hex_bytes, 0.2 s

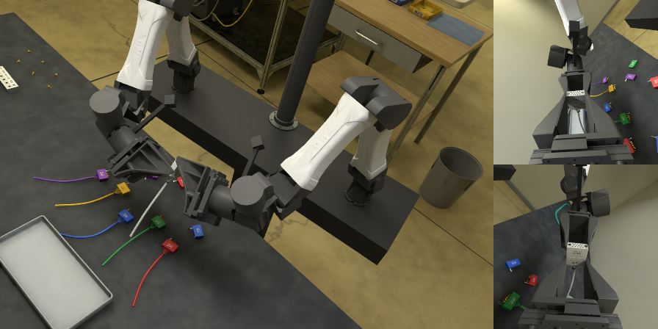R -24 658 611, 66 16 -74, -41 -75 -52, 31. L -2 639 620, -87 17 46, 42 75 52, 31. Camera 1659, 14 70 70, 98 -19 0

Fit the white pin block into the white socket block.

8047F680C800800800A607FE8087F37FC8077FCA57
